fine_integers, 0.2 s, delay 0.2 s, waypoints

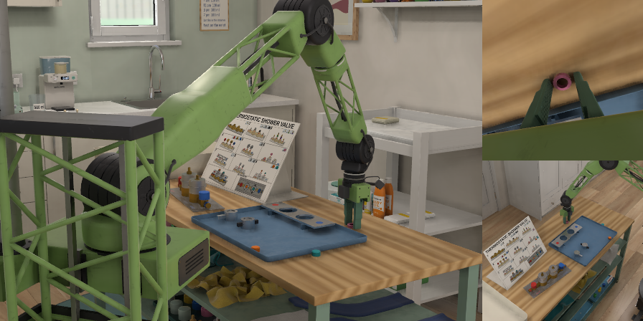R 896 -290 3, 0 0 -100, -73 -69 0, 39. Base. Camera -1147 -697 628, 92 34 -20, 35 -94 0
89598,-28979,270,28845,-12427,-64,3930,0,0,0

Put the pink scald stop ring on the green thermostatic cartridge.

89608,-28988,275,28845,-12427,-59,2030,3,7,3
